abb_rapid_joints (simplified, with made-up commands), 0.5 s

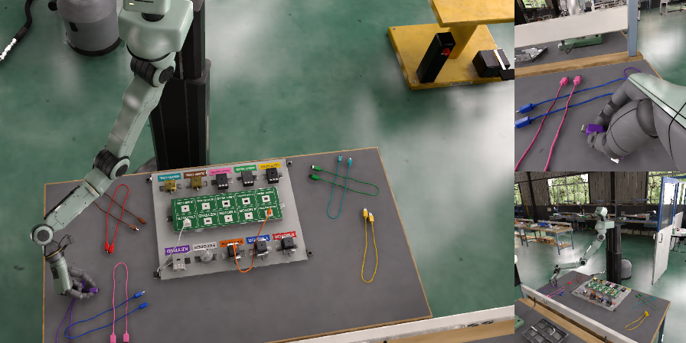R joints 27 32 54 55 -75 -27, 706 -83 817, -6 69 -72, 100 9 0, 2, tips 21 41 149, 21 73 150, 8 53 79, -14 51 71. Torso joints 644. Base. Camera 1152 475 2754, -48 -4 -87, -22 97 8
MoveAbsJ [27.1,31.9,53.7,54.5,-75.1,-26.8], v10, fine, tool0;
g_MoveTo 2.4;
Set_thumb [20.8,41.3,148.5];
Set_index [21.1,72.9,149.9];
Set_middle [8.2,52.6,79.4];
Set_ring [-13.7,50.7,70.7];
Set_torso [643.7];
Set_base [0.0,0.0,0.0];

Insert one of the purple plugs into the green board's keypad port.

MoveAbsJ [27.2,30.5,60.2,54.8,-77.6,-21.9], v60, fine, tool0;
g_MoveTo 0.0;
Set_thumb [20.0,51.5,145.4];
Set_index [23.1,62.0,146.9];
Set_middle [8.2,54.1,76.4];
Set_ring [-13.7,51.5,67.4];
